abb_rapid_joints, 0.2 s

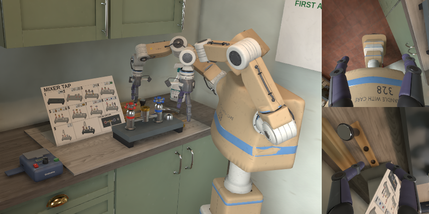R joints -42 133 6 64 -56 43 8, 394 -624 149, 7 -4 -100, -2 100 -4, 51, tips 0 -35 146, 0 33 146. L joints 156 -15 -114 83 -46 66 -67, 283 -33 306, 0 0 -100, 0 -100 0, 126, tips 0 75 146, 0 -74 147. Torso joints 550. Base. Camera 726 1333 864, -23 -91 -35, -97 22 6
T_ROB_R: MoveAbsJ [-42.4,132.7,6.5,63.8,-55.8,43.0,8.2], vmax, fine, tool0;
T_ROB_R: g_MoveTo 51.2;
T_ROB_R: Set_thumb [0.0,-34.6,146.0];
T_ROB_R: Set_index [0.0,33.2,146.3];
T_ROB_L: MoveAbsJ [156.1,-15.0,-113.7,83.4,-45.7,66.4,-67.1], vmax, fine, tool0;
T_ROB_L: g_MoveTo 126.1;
T_ROB_L: Set_thumb [0.0,74.6,146.0];
T_ROB_L: Set_index [0.0,-74.1,146.5];
Set_torso [549.8];
Set_base [0.0,0.0,0.0];

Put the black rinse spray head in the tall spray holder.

T_ROB_R: MoveAbsJ [-45.0,132.0,0.0,54.5,-54.6,51.3,2.5], vmax, fine, tool0;
T_ROB_R: g_MoveTo 51.8;
T_ROB_R: Set_thumb [0.0,-34.9,146.0];
T_ROB_R: Set_index [0.0,33.5,146.3];
T_ROB_L: MoveAbsJ [156.2,-14.9,-113.7,83.5,-45.7,66.4,-67.1], vmax, fine, tool0;
Set_base [-0.2,-0.2,0.0];
